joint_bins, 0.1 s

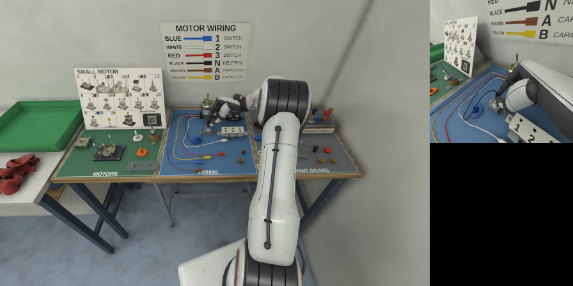R joints 29 45 83 51 65 -80, 741 -114 63, 0 66 -75, 100 4 4, 0, tips 20 52 176, 23 80 178, 9 64 89, -14 61 79, -31 59 72. Torso joints 500. Base. Camera 17 128 717, 64 -24 -73, -35 -94 0

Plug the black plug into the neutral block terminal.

128 128 128 128 128 128 1 128 128 128 128 128 128 128 128 128 128 128 128 128 128 128 128 128 128 128
